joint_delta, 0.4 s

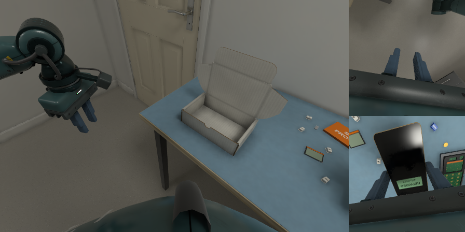R joints 89 108 -87 122 -89 92 51, 271 -479 113, 1 0 -100, -60 -80 0, 74. L joints 80 62 -70 122 -88 103 -41, 377 254 139, -1 1 -100, -99 17 1, 28. Torso joints 331. Base. Head 4 46. Camera 110 6 460, 69 5 -72, 7 -100 0

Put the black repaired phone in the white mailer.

R497483502510501500516494 L500500500499500500499500 B500500500
